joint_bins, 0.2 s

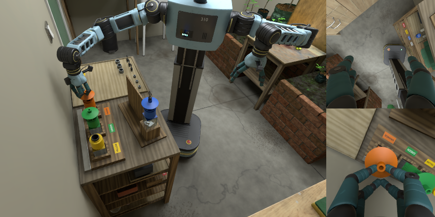R joints 51 63 -42 71 -110 96 118, 498 -496 1019, 0 0 -100, 47 88 0, 11, tips 18 -12 131, 19 15 130, -19 5 130, -19 -5 130. L joints 90 80 -73 133 -78 103 -36, 340 279 1153, 0 0 -100, 0 -100 0, 112, tips 19 66 131, 19 -66 131, -19 -66 131, -19 66 131. Torso joints 802. Base. Camera 1124 5 1708, -67 -9 -74, -19 98 5

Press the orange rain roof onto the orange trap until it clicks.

127 128 128 127 128 126 128 0 128 131 127 128 124 125 128 124 125 128 132 125 128 127 128 127 128 128 128 255 128 128 128 128 128 128 128 128 128 128 128 128 128 128 128 128
